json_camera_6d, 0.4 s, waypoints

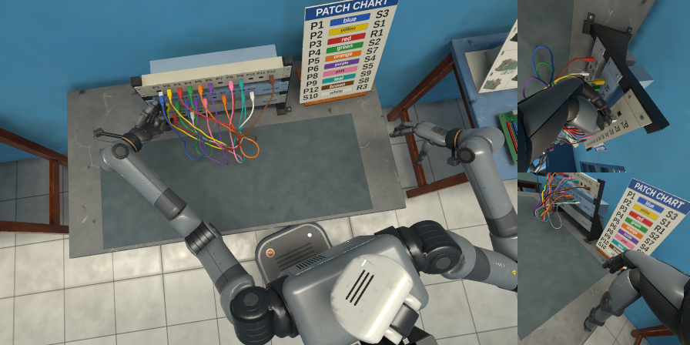R 486 -84 1012, -24 38 89, -56 -80 20, 96, tips 17 -13 122, 29 106 123, 6 107 125, -18 107 121. L -320 -218 980, 46 -88 -11, -24 -1 -97, 0, tips 17 -39 122, 24 -53 123, 6 -57 124, -14 -43 57. Base. Camera 1196, 0 -21 -98
{"right": {"position": [0.486, -0.084, 1.012], "rotation": [-0.793, 0.455, -0.405, -0.562, -0.804, 0.197], "gripper": 0.096, "thumb": [0.017, -0.013, 0.122], "index": [0.029, 0.106, 0.123], "middle": [0.006, 0.107, 0.125], "ring": [-0.018, 0.107, 0.121]}, "left": {"position": [-0.320, -0.218, 0.980], "rotation": [-0.855, -0.473, 0.214, -0.240, -0.005, -0.971], "gripper": 0.000, "thumb": [0.017, -0.039, 0.122], "index": [0.024, -0.053, 0.123], "middle": [0.006, -0.057, 0.124], "ring": [-0.014, -0.043, 0.057]}, "base": [0.000, 0.000, 0.000]}

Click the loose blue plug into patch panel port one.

{"right": {"position": [0.486, -0.084, 1.012], "rotation": [-0.793, 0.455, -0.405, -0.562, -0.804, 0.197], "gripper": 0.096, "thumb": [0.017, -0.013, 0.122], "index": [0.029, 0.106, 0.124], "middle": [0.006, 0.107, 0.125], "ring": [-0.018, 0.107, 0.121]}, "left": {"position": [-0.330, -0.218, 0.983], "rotation": [-0.871, -0.451, 0.195, -0.160, -0.115, -0.980], "gripper": 0.000, "thumb": [0.018, -0.043, 0.121], "index": [0.024, -0.053, 0.123], "middle": [0.006, -0.053, 0.123], "ring": [-0.013, -0.042, 0.057]}, "base": [0.000, 0.000, 0.000]}
